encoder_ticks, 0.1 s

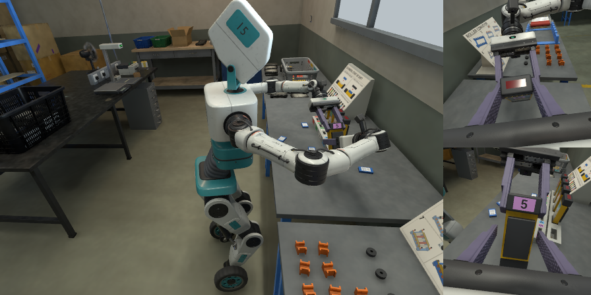R joints 98 64 -99 90 -28 67 -79, 480 -179 1029, 0 87 -49, 100 0 -1, 83. L joints 83 22 -74 89 -65 46 -35, 483 -151 1077, 0 -90 -43, -100 0 1, 59. Torso joints 328. Base. Camera -91 -1031 1595, 7 85 -53, 99 -12 -6
3159,2781,917,3071,1730,2812,1150,83,2992,2298,1208,3059,1314,2568,1654,59,328,0,0,2048

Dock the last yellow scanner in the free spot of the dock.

3159,2781,917,3072,1729,2811,1150,83,2991,2307,1207,3068,1312,2563,1658,48,328,0,0,2048
